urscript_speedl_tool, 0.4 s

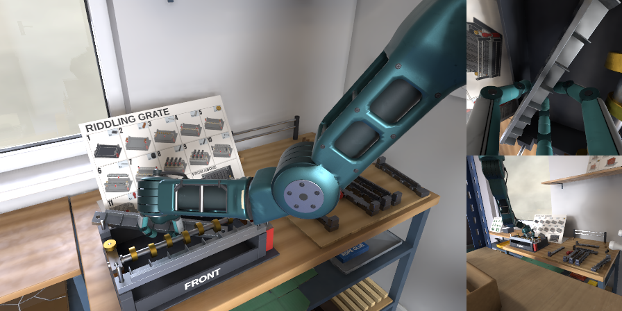R -183 515 600, -20 93 30, -3 30 -95, 35, tips 0 -34 153, 23 13 152, -15 9 157. Base. Camera 562, -1 46 89, 100 1 0

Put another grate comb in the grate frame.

speedl(in_tool([0.000, 0.000, 0.000, 0.00, 0.00, 0.00]), a=5)
rq_move(250)
set_thumb([0.000, 0.073, -0.033])
set_index([-0.075, -0.043, -0.047])
set_middle([0.078, -0.047, -0.074])
set_base([0.000, 0.000, 0.000])
